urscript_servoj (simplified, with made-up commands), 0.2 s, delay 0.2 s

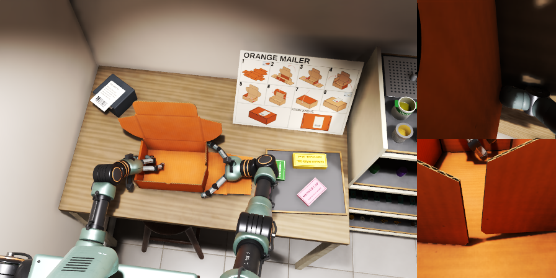R joints 38 8 23 73 -84 -31, 554 -113 25, 3 91 -40, 100 -1 3, 126, tips 0 -97 130, 12 96 133, -12 96 133. L joints 4 -9 86 14 -55 -100, 573 103 12, 57 -33 -75, 16 94 -29, 38, tips 0 19 130, 12 -65 138, -12 -7 126. Torso joints 780. Base. Camera 41 -193 1398, 42 5 -91, 12 -99 0
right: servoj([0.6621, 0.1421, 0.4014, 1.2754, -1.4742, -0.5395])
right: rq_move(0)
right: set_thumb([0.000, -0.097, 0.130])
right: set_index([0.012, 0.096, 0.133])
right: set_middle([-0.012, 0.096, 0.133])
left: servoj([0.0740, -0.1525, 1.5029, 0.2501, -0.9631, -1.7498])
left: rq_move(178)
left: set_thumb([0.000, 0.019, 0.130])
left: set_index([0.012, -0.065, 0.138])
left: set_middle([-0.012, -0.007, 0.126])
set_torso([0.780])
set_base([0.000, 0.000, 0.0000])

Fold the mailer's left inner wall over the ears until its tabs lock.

right: servoj([0.6725, 0.1416, 0.3827, 1.2741, -1.4731, -0.5532])
right: set_thumb([0.000, -0.095, 0.131])
right: set_middle([-0.012, 0.097, 0.132])
left: servoj([0.0404, -0.1375, 1.4845, 0.3257, -0.8680, -1.8341])
left: rq_move(206)
left: set_thumb([0.000, 0.015, 0.129])
left: set_index([0.012, -0.070, 0.139])
left: set_middle([-0.012, -0.005, 0.125])
set_torso([0.779])
set_base([0.000, 0.000, -0.0001])
